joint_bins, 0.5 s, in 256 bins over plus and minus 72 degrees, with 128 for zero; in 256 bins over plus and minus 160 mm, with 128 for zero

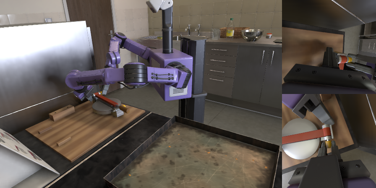R joints 122 25 73 114 -70 -72 82, 465 29 70, 41 23 -88, 50 -87 0, 18. L joints 112 33 64 80 126 80 -45, 544 59 49, -19 -59 -78, -74 -44 51, 0. Torso joints 595. Base. Camera 422 1120 489, -15 -91 -39, -98 19 -6

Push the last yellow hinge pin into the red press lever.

128 127 128 127 129 128 127 1 128 128 128 128 127 127 128 0 128 128 128 128
